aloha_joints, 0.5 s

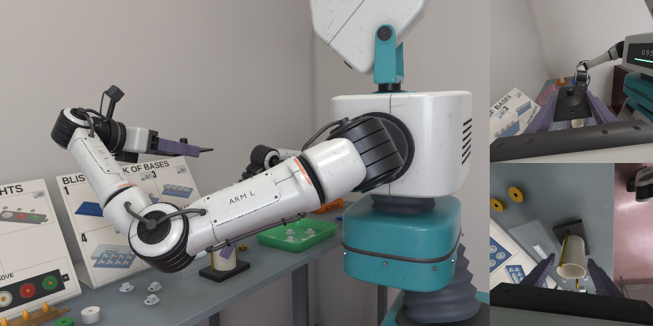R joints 66 29 -74 108 -120 70 21, 485 17 69, 31 43 -85, -81 58 0, 82. L joints 61 35 -26 75 -56 95 -57, 498 122 332, -16 -95 -26, -99 17 0, 72. Torso joints 370. Base. Camera -132 840 439, 54 -83 -15, -84 -54 -4
[1.070, 0.615, -0.445, 1.314, -0.977, 1.662, -0.993, 0.56, 1.144, 0.507, -1.286, 1.888, -2.099, 1.220, 0.364, 0.64, 0.370, 0.000, 0.000, 0.000]

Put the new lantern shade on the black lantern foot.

[1.070, 0.615, -0.445, 1.314, -0.976, 1.662, -0.993, 0.48, 1.192, 0.563, -1.241, 1.972, -2.024, 1.285, 0.369, 0.64, 0.370, 0.000, 0.000, 0.000]
